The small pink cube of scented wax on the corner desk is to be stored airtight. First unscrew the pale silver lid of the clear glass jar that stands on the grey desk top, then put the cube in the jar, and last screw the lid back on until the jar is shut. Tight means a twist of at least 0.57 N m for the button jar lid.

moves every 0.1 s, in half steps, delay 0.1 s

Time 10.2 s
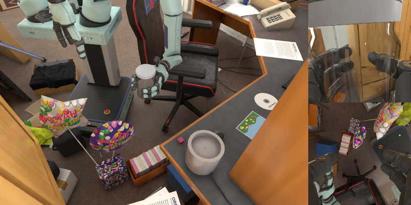C549 R420613414500600500432500573094t500441677i515557678m485557678e380529493 L479657400442500419419500558029t500528674i515476675m485477674e507569461

L394482516502532499500e472482475
L394482516502532499500e468480473
L394482516500532500500e464480470
L392482517500532500500
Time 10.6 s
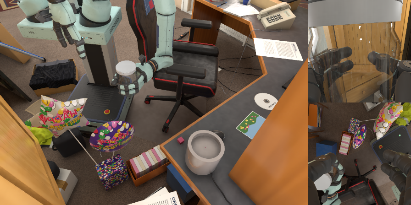C549 R420613414500600500432500573094t500441677i515557678m485557678e380529493 L456653404426500433433500574030t500528674i515476675m485476675e501565456

L394482516500532500500
L394482516502530499500m500516496
L394482516501530497500
L395482515499530498500
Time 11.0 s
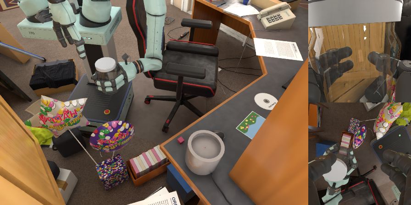C549 R420613414500600500432500573094t500441677i515557678m485557678e380529493 L434650407413499451451500587030t500528674i515476675m485476675e494562449

L404484514500528500500e447484465
L418486512502524499500
L442490509501518497500
L464492507499510498500
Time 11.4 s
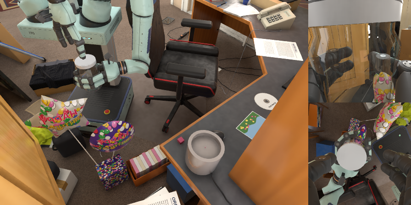C549 R420613414500600500432500573094t500441677i515557678m485557678e380530493 L413647410405499469469500595030t500528674i515476675m485476675e483559442

L483496504500504500500
hold
hold
hold
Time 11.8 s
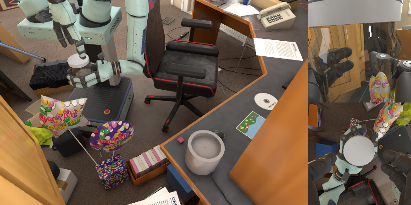C549 R420613414500600500432500573094t500441677i515557678m485557678e380529493 L408646411404499474474500596030t500528674i515476675m485476675e481558441

R501504502500504500500 L501498502501500497500
R501512502500510500500
R498522501500518500500
R500530500500524500500i500498500m500498500
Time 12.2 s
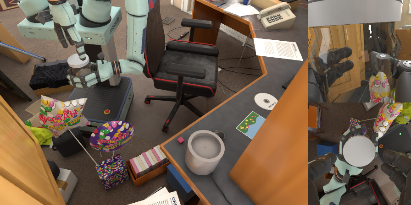C549 R420614414500600500436500577094t500441677i515557678m485557678e381530493 L408646411404500474474500596030t500528674i515476675m485476675e481558441

R502534499500526500500t500504500i500495500m500495500
R500536500500526500500
R501532502500520500500t500504500i500495500m500495500
R501526502500512500500t500503500i500497500
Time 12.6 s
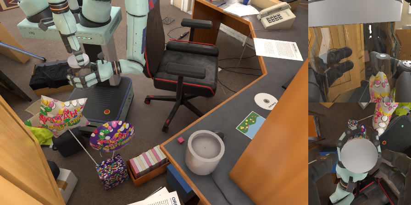C549 R420622414500600500451500587087t500444677i515553678m485553678e384533493 L408646411404500474474500596030t500528674i515476675m485476675e481558441

R500520500t500500499i500499500m500499500
R500514500t500507500i500494500m500494500
Rt500501500i500499500m500499500
Rt500503500i500498500m500498500
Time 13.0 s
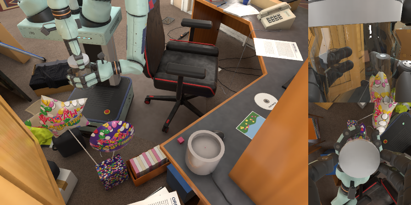C549 R420625414500600500454500589079t500448677i515549678m485549678e385535493 L408646411404500474474500596030t500528674i515476675m485476675e481558441

Rt500500499i500499500m500498500 Lt500471488i500515497m500515497
Ri500499500m500495500
hold
Rt500506500i500496500
Rt500520498i500486498m500488498
Rt500532494i500477496m500478496
Rt500534492i500475495m500475495
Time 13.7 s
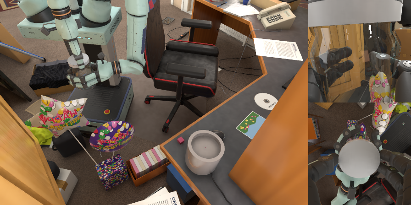C549 R420625414500600500453500589076t500449676i515547678m485546678e385535493 L408646411404500474474500596030t500528674i515476675m485476675e481558441

Rt500535492i500473495m500473495
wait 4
R499498503
hold
R499496503
hold
hold
R499498503500488500500
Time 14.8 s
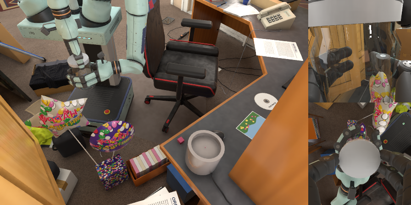C549 R420625414500600500453500588073t500451676i515547678m485546678e385534493 L408646412404501473473500596030t500528674i515476675m485476675e481557441

R499498503500472500500
R501498502500456500500
R501498502498442501500
R501498502498420501500
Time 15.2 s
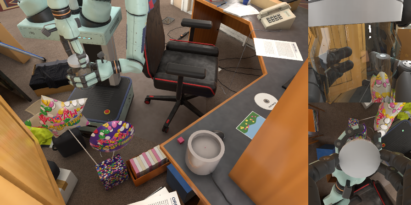C549 R420625414500600500437500577073t500451676i515547678m485545678e384533493 L408646411404501471471500596030t500528674i515476675m485476675e481557441

R499496503500402500500
R499496503500392500500
R499496503500390500500
R500498504500392500500
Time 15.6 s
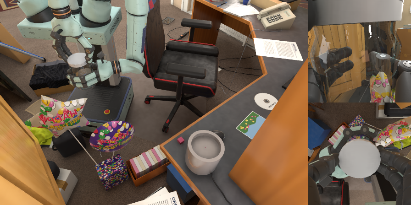C549 R420625415500600500402500520073t500451676i515547678m485545678e378530489 L408646411404501472472500596030t500528674i515476675m485476675e481557441

R500496504500394500500
R499496503502396499500
R499496503502398499500
R499498503500398500500
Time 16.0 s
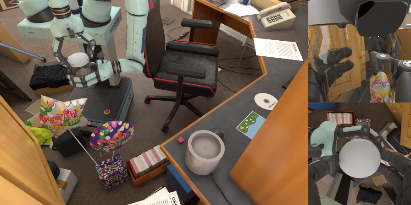C549 R420625415500600500410500455073t500451676i515547678m485546678e371528484 L408646412404501473473501596030t500528674i515476675m485476675e481557441

R499498503500400500500
R499496503502402499500
R499496503503402501500
R499498503501402502500
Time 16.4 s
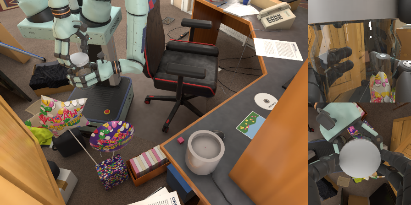C549 R419625415500600499471499404073t500451676i515547678m485546678e365528480 L408646412404501473473501596030t500528674i515476675m485476675e481557441

R499498503500402500500
R499496503502402499500
R498496501503404501500
R499496503503404501500
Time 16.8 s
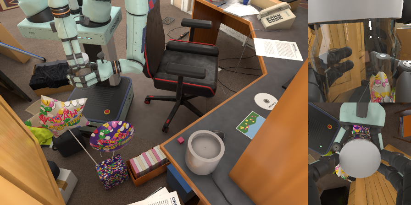C549 R419625414500600499540499408073t500451676i515547678m485546678e360528476 L408646412404501473473500596030t500528674i515476675m485476675e481557441

R499496503501406502500 L502500499
R499494503501406502500
R499494503501406502500
R501496502503406501500
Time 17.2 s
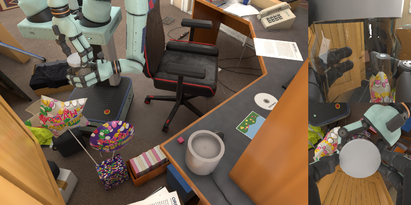C549 R419624414501600499589499454073t500451676i515547678m485546678e356529472 L408646411404501473473500596030t500528674i515476675m485476675e480557441

R501496502502406503500
R501494502502406503500
R499494503501406502500
R499494503501406502500
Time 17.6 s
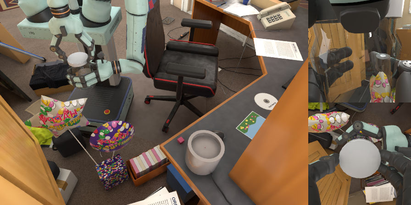C549 R420624414501600500598499519073t500451676i515547678m485546678e353531469 L408646411404500473473500596030t500528674i515476675m485476675e480557441

R499494503499408503500
R502494503499410503500
R502496503501430502500
R501500502500464500500
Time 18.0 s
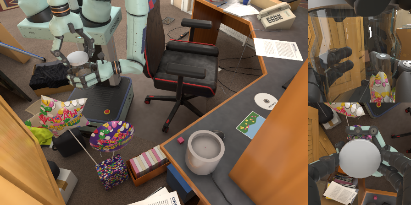C549 R420623414500600500566500575073t500451676i515547678m485546678e350533466 L408646411404500473473500596030t500528674i515476675m485476675e481557441

R498500501500490500500
R499500503
hold
hold
hold
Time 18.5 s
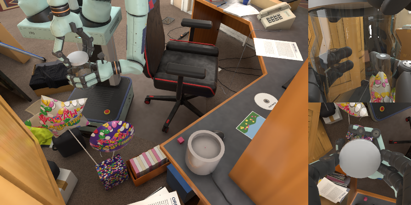C549 R420623414500600500559500581073t500451676i515547678m485546678e350533465 L408646411404500473473500596030t500528674i515476675m485476675e481558441

hold
R501502502
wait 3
R498492501 Lt500470487i500514497
R498484501
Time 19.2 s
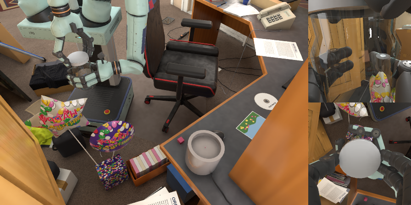C549 R420624414500600500559500580073t500451676i515547678m485546678e350533465 L408646411404500473473500596030t500528674i515476675m485476675e481558441

R499470503 L509500499
R501456502 L521502499500496500500
R500446500 L549506495500486500500
R500446500 L577510491500478500500
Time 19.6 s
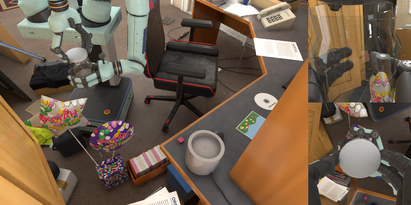C549 R420619414500600500559500580073t500451676i515547678m485546678e350531467 L409646411404500473473500596030t500528674i515476675m485476675e482558442

R500458500 L600514489500472500500
R501472502 L607516486500470500500e548514531
R501486502 L609516485502470499500e544514531
L607516486501470497500e543516534
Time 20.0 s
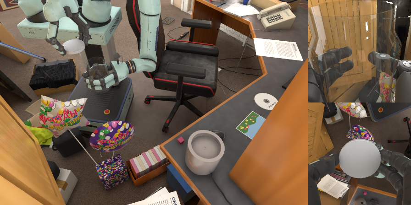C549 R420609414500600500559500580073t500451676i515547678m485546678e350529469 L429649408411500455455500589030t500528674i515476675m485476675e492561448

L610516487499468498500e540516533
L612514485500468500500e536516530
L609516485500468500500
L607516486500468500500
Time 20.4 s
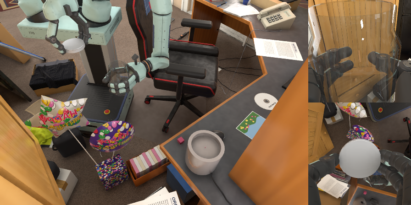C549 R420609414500600500559500580073t500451676i515547678m485546678e350529469 L452653405422500437437500578030t500528674i515476675m485476675e500564455

L609516485500468500500
L609514485502468499500
L608514483502468499500
L608514483501468497500e515520512
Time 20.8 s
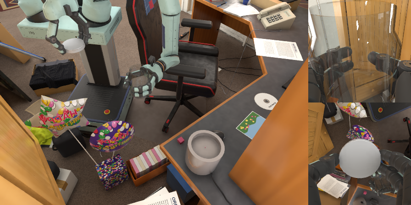C549 R420609414500600500559500580073t500451676i515547678m485546678e350529469 L473656401436499423423500564030t500528674i515476675m485476675e507568461

L609516485500468500500e513522509
L606516484500468500500
L606516484502468499500
L608514483502468499500
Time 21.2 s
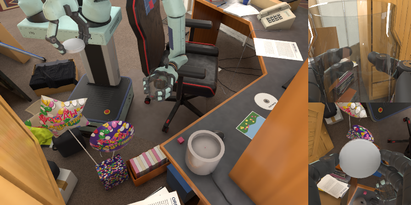C549 R420609414500600500559500580073t500451676i515547678m485546678e350529469 L499660397457499410410500543030t500528674i515476675m485476675e510573463

L608516483502468499500
L608516483502466499500
L607516481500466500500e499526491
L607516481500466500500e497528488
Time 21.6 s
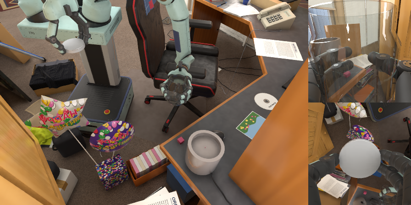C549 R420609414500600500559500580073t500451676i515547678m485546678e350529469 L522663394478500403403500522030t500528674i515476675m485476675e512578464

L607514481502468499500
L607514481502468499500
L607514481502466499500
L607516481503466501500
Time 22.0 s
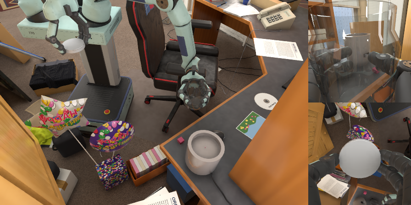C549 R420609414500600500559500580073t500451676i515547678m485546678e350529469 L545667390499499400400500501030t500528674i515476675m485476675e512585463

L607516479503466501500
L607516479503466501500
L604516481503466501500
L598518482502468499500
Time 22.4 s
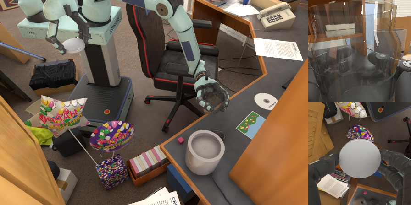C549 R420609414500600500559500580073t500451676i515547678m485546678e350529469 L568671386521499402402500479030t500528674i515476675m485476675e512592463

L574526486502474499500
L550534489501482502500
L525534494
L508530497
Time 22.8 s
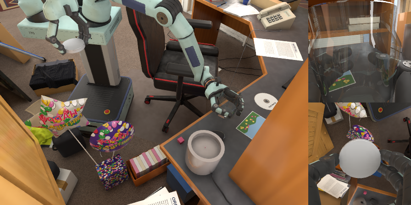C549 R420609414500600500559500580073t500451676i515547678m485546678e350529469 L585676383537499407407500463030t500528674i515476675m485476675e513602464

L499520498
L497510499
L498504501503498501500
hold
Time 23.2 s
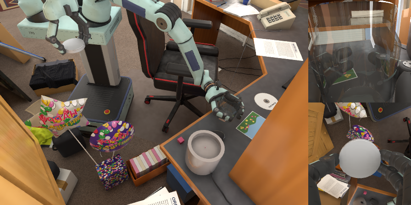C549 R420609414500600500559500580073t500451676i515547678m485546678e350529469 L586681383539499408408500461030t500528674i515476675m485476675e512608464

hold
hold
Lt500484494i500507499m500508498
Lt500501500i500501500m500501500
Li500499500m500499500
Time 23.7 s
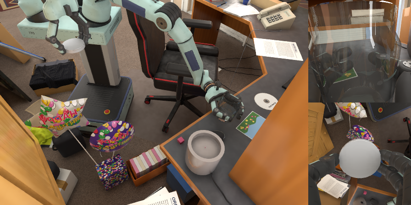C549 R420609414500600500559500580073t500451676i515547678m485546678e350529469 L586681383539500408408500461030t500529674i515476675m485476675e512607464

hold
Lt500498500i500499500m500499500
Lm500499500
Lt500502499i500495500m500495500
Lt500508500i500489501m500488501
Lt500510501i500486502m500486502
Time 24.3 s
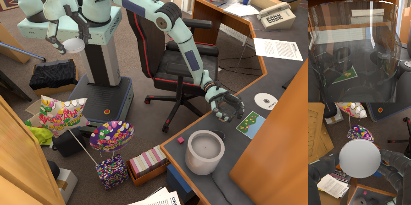C549 R420609414500600500559500580073t500451676i515547678m485546678e350529469 L586681383539500408408500461038t500533675i515472676m485472676e512607464

Li500490502m500491502
Lt500502501i500497501m500497501
hold
Lt500504500i500496500m500496500
L498500501t500508500i500492500m500492500
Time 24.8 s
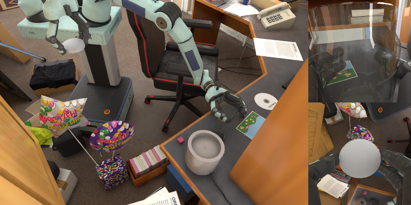C549 R420609414500600500559500580073t500451676i515547678m485546678e350529469 L586681383539500408408500461059t500542676i515460678m485460678e512607464

L498500504t500511500i500489500m500489500
L497500507t500511500i500489500m500489500
L498500508t500511500i500489500m500489500
L496500509t500511500i500489500m500489500
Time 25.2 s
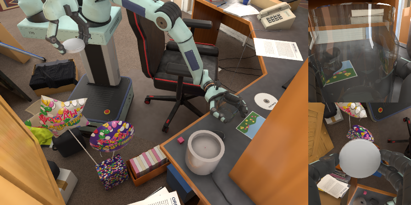C549 R420609414500600500559500580073t500451676i515547678m485546678e350529469 L586681383539500408408500461077t500551676i515451678m485451678e513606464

L495500510t500508500i500491500m500491500
L496500512
L496498512
L496498512
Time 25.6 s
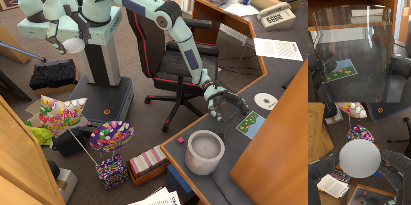C549 R420609414500600500559500580073t500451676i515547678m485546678e350529469 L585681386539500408408500461102t500563676i515438678m485438678e513605464

L496498512
L496498512
L494500513
L493502514
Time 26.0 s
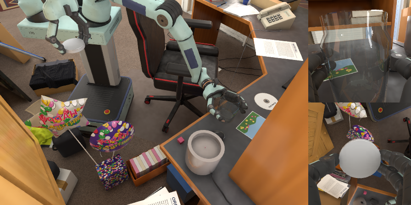C549 R420609414500600500559500580073t500451676i515547678m485546678e350529469 L584681388540500408408500460103t500563676i515438678m485438678e513604465

L494500516
L494498516
L492498521
L488496529e502492499
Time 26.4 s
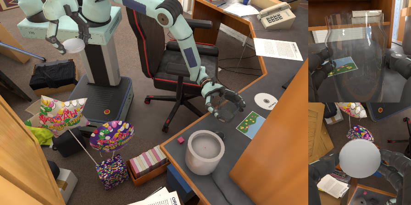C549 R420609414500600500559500580073t500451676i515547678m485546678e350529469 L583681391540501408408500460103t500563676i515438678m485438678e514603465

L482494542
L477492553
L476492558t500493500i500504500m500504500
L474490559t500490500i500507500m500507500
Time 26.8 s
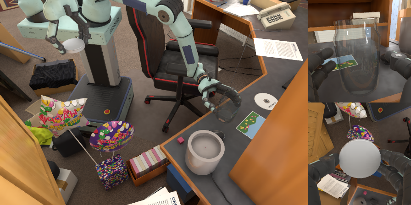C549 R420609414500600500559500580073t500451676i515547678m485546678e350529469 L579680399540501408408500460104t500564676i515438678m485438678e514599466

L465488549502502499500t500488500i500510500m500510500
L451486534505504497500i500511500m500511500
L434480512510504496500i500512500m500511500
L418476491514506496500t500496500i500512500m500511500
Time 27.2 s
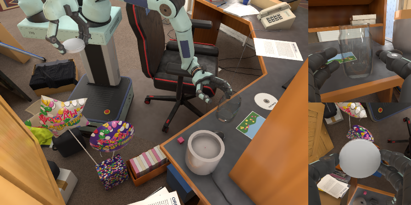C549 R420609414500600500559500580073t500451676i515547678m485546678e350529469 L572678410539502408408502461082t500551676i515447678m485447678e515592467

L407474474516506495500t500494500i500511500m500511500
L402474465518506495500t500491500i500511500m500512500
L402480458520508494500t500490500i500511500m500512500
L408488449520508494500t500489500i500505500m500505500
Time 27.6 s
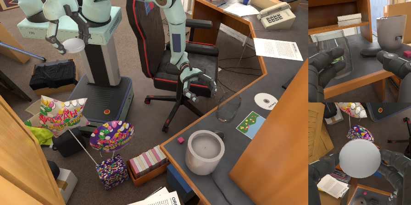C549 R420609414500600500559500580073t500451676i515547678m485546678e350529469 L556674407537510408407508463065t500546676i515460678m485459678e510578461

L418500439520506494500t500494500i500505500m500505500
L427512430520506494500t500495500
L434522423518506495500
L439530420518506495500t500488497i500508498m500509498
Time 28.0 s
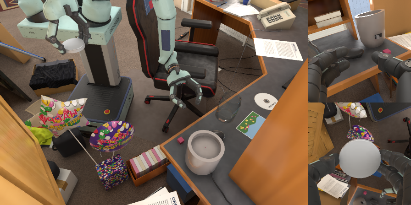C549 R420609414500600500559500580073t500451676i515547678m485546678e350529469 L536673394533523409406518470044t500535676i515469678m485469678e500569452

L443530422518504495500t500498500i500501500m500501500
L449526431518504495500i500498501m500498501
L460520445514504496500m500496501
L472514463509502499500
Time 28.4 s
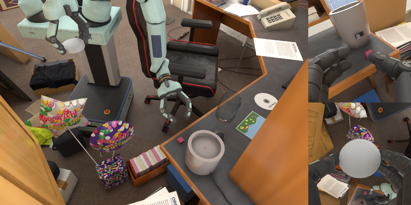C549 R420609414500600500559500580073t500451676i515547678m485546678e350529469 L525679379531532411406524476034t500529676i515472677m485473677e490568443

L485508481504500500500
L493502493
hold
hold
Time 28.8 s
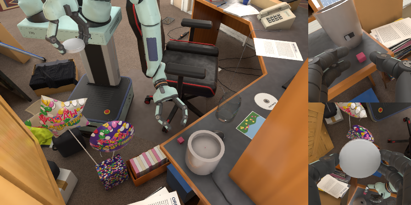C549 R420609414500600500559500580073t500451676i515547678m485546678e350529469 L520682372531537412406526478040t500532676i515469678m485470678e486568441

L504504495
L507510486
L513518475
L516526466
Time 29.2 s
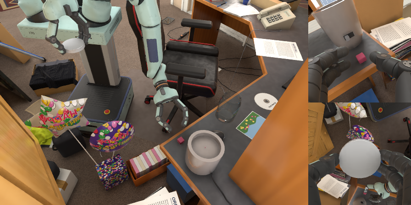C549 R420609414500600500559500580073t500451676i515547678m485546678e350529469 L521682371531537412406526478040t500532676i515469678m485470678e486569440

L517530463
L515528464
L510522475
L507516481
